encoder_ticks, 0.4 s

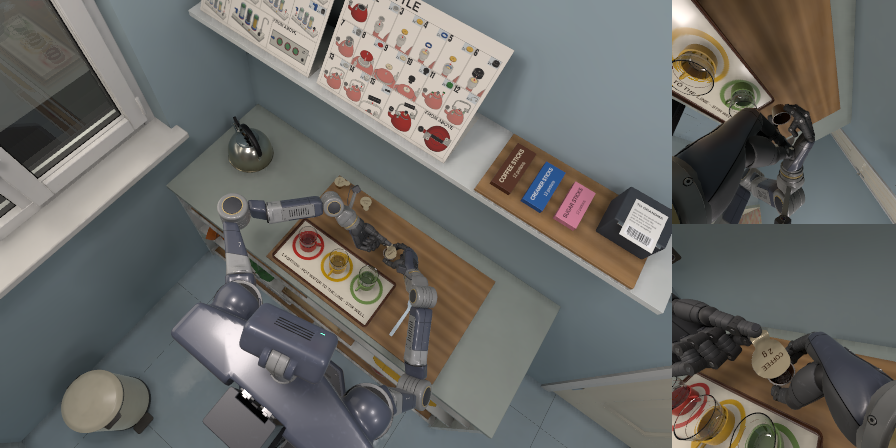R joints 30 42 -52 92 52 -60 39, 563 -2 986, -4 71 -71, 99 11 6, 31, tips 13 22 124, 24 68 126, 6 68 125, -10 43 56, -22 41 51. L joints 43 90 -91 84 131 -51 125, 553 18 1076, 17 -99 -1, 0 -1 100, 0, tips 15 -43 125, 16 -54 126, 6 -45 62, -10 -43 56, -22 -42 51. Torso joints 579. Base. Camera -9 -112 2347, 36 22 -91, 61 -79 5
2385,2531,1458,3094,2645,1365,2491,31,13,22,124,24,68,126,6,68,125,-10,43,56,-22,41,51,2538,3074,1007,3002,3537,1468,3472,0,15,-43,125,16,-54,126,6,-45,62,-10,-43,56,-22,-42,51,579,0,0,2048

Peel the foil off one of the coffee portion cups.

2385,2529,1457,3093,2645,1367,2488,16,17,47,118,23,55,122,6,56,121,-10,43,56,-21,41,51,2584,3073,1020,3003,3554,1428,3439,0,18,-75,111,23,-21,109,6,-45,63,-10,-43,56,-21,-41,52,581,0,0,2048
